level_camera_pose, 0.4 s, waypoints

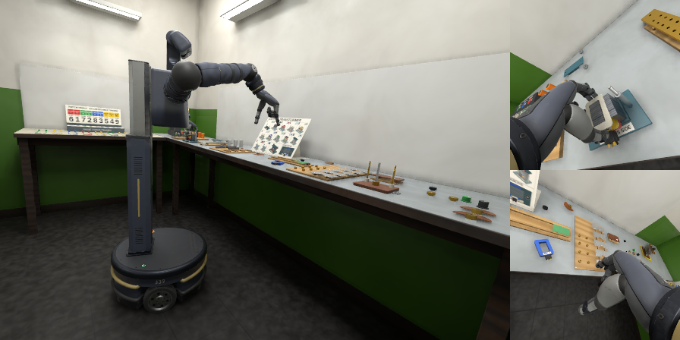R 58 -13 1073, 0 100 0, 98 0 19, 61, tips 15 -6 125, 15 97 126, 6 43 74, -10 41 66, -21 39 60. L -549 142 2104, 1 100 6, -68 5 -73, 72, tips 15 -2 124, 24 -89 125, 7 -90 126, -10 -41 64, -22 -39 58. Base. Camera 1025, 2 19 98, 100 -8 0
R514497518500600500598500519061t500500500i500500500m500500500r500500500l500500500 L363535776501600506432505427072t500500500i500500500m500500500r500500500l500500500 B500500500

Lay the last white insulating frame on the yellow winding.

Ri500503499 L363536776501600506432505427084t500506500i500493500m500494500r500500501
